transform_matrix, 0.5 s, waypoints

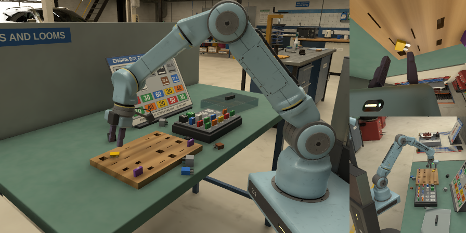R 609 -134 71, 20 12 -97, -52 86 0, 39. Base. Camera 576 676 429, -16 -93 -33, -99 17 0
matrix: -0.831 -0.517 0.204 0.609 -0.504 0.856 0.118 -0.134 -0.235 -0.005 -0.972 0.071; gripper: 0.039
base: 0.000 0.000 0.000

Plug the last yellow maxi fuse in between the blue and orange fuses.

matrix: -0.285 -0.945 0.159 0.604 -0.827 0.327 0.457 -0.157 -0.484 -0.002 -0.875 0.079
